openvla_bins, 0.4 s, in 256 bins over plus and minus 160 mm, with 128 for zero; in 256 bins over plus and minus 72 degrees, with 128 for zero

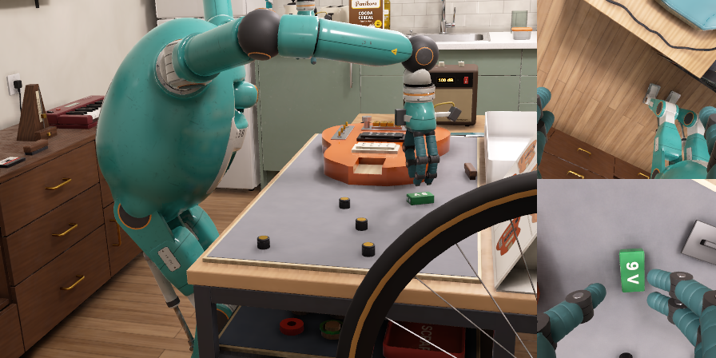R 296 -10 1359, 5 96 27, 17 26 -95, 36, tips 0 -27 145, 12 26 147, -12 26 147. L 124 -393 2209, 5 96 29, 22 27 -94, 126, tips 0 75 145, 12 -74 147, -12 -74 147. Base. Camera 1324, -4 -96 -29

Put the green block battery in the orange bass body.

130 137 124 128 128 129 74 128 128 128 128 128 128 128 128 128 128 128 128 128 128 128 255 128 128 128 128 128 128 128 128 128 128 128 128
